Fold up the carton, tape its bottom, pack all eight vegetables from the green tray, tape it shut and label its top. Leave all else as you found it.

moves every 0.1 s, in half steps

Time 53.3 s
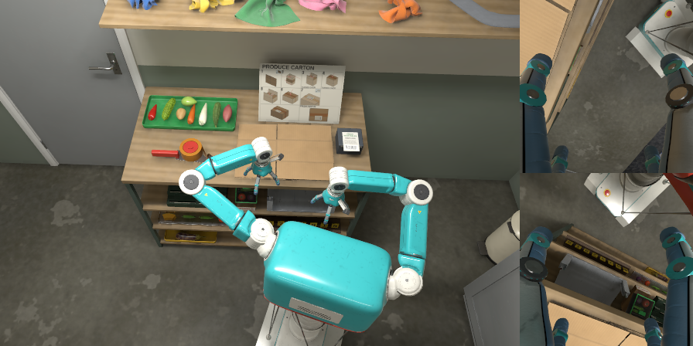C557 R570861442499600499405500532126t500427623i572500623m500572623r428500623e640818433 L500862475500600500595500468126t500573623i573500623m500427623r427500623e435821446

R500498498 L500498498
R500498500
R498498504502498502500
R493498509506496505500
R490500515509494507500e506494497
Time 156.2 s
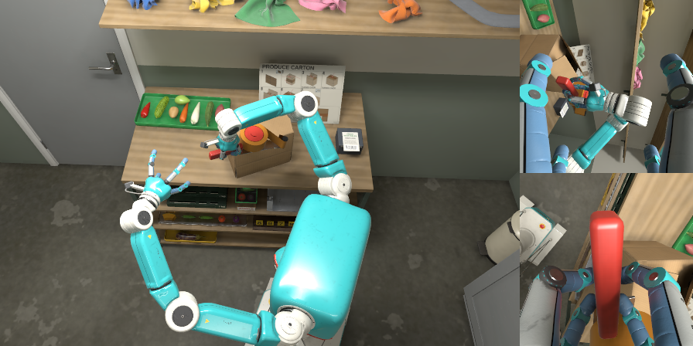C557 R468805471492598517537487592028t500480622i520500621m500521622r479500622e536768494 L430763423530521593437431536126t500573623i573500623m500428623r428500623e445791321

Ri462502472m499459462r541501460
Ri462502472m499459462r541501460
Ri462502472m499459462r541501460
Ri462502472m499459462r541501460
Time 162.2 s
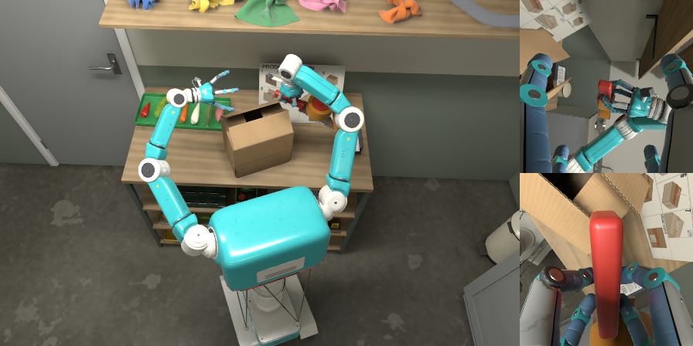C557 R530805536508598517594487530028t500480622i520500622m500521622r479500622e581786495 L469793534591521537487431571126t500573623i573500623m500428623r428500623e397822459

Ri463503475m499458460r541502458e481508476 L501526494e496536502
Ri463503475m499458460r541502458e478510477 L501524494e498534504
Ri463503475m499458460r541502458e478514479 L500522496e502532504
R500496498i463503475m499458460r541502458e486506484 L500518498e498522502
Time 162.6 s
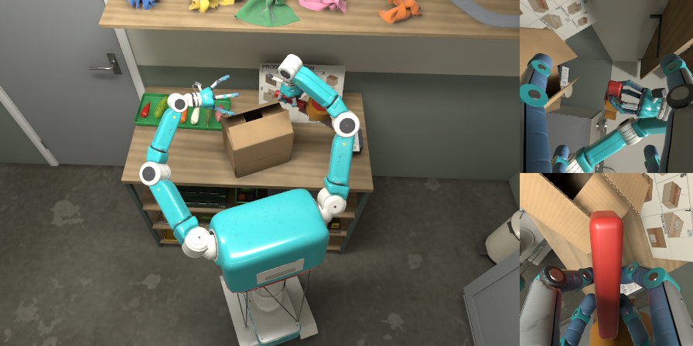C557 R530805535509598517594487530028t500480622i520500622m500521622r479500622e577787491 L469798534591521537487431571126t500573623i573500623m500428623r428500623e396829460

Ri463503475m499458460r541502458e482512484 L502512496e500518500
Ri463503475m499458460r541502458 L500506496e502514502
Ri463503475m499458460r541502458 Le502506500
Ri463503475m499458460r541502458 L502498496
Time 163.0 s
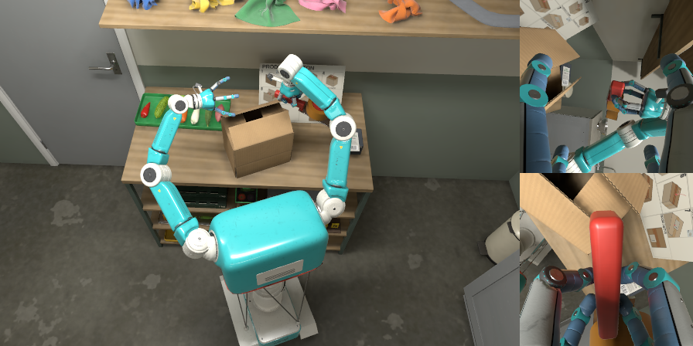C557 R530805536508598517594487530028t500480622i520500622m500521622r479500622e575789489 L469800534591521537487431571126t500573623i573500623m500428623r428500623e397831460

Ri463503475m499458460r541502458
Ri463503475m499458460r541502458
Ri463503475m499458460r541502458
R504498498502502500500i463503475m499458460r541502457 L500500498
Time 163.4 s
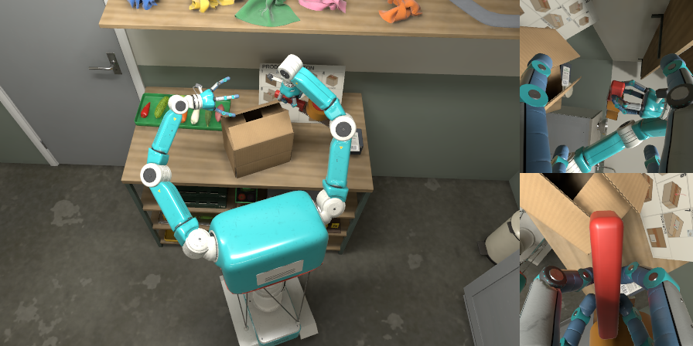C557 R530805535508598517594487530028t500480622i520500622m500521622r479500622e575789488 L469800533591521537487431571126t500573623i573500623m500428623r428500623e396832460

R521498512514510518500i463503475m499458460r541502457 L503514492
R541500529530518542500i463503475m499458460r541502457 L506530487500502500500
R554502536536524554500i463503475m499458460r541502457 L508538485
R556504539538526557500i463503475m499458460r541502457 L508536485500502500500
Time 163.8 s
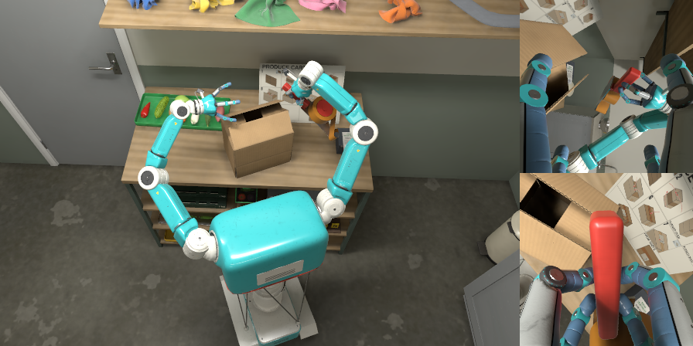C557 R538807543482590539598513516028t500480622i520500622m500521622r479500622e594793487 L470807531591521536488431571126t500573623i573500623m500428623r428500623e393836459

R550504540538526555500i463503475m499458460r541502457e628556470 L503524490
R550506540538524555500i463503475m499458460r541502457e614562469
R552506538538526555500i463503475m499458460r541502457
R552506538538526555500i463503475m499458460r541502457
